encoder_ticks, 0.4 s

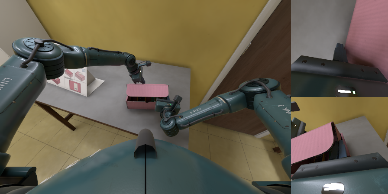R joints 77 28 -122 121 -14 -102 124, 481 -112 947, 98 -9 -18, -11 -99 -11, 2. L joints 97 12 -120 63 114 -42 -51, 624 15 923, 28 -35 -89, -95 1 -30, 0. Torso joints 415. Base. Head 0 48. Camera 108 0 1341, 67 0 -74, 0 -100 0
2926,2366,664,3424,1887,887,3464,2,3148,2180,679,2765,3345,1576,1472,0,415,0,0,2048,2048,2593

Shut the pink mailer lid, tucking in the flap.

2927,2366,664,3425,1883,883,3464,20,3145,2181,677,2767,3343,1581,1473,0,415,0,0,2048,2048,2593
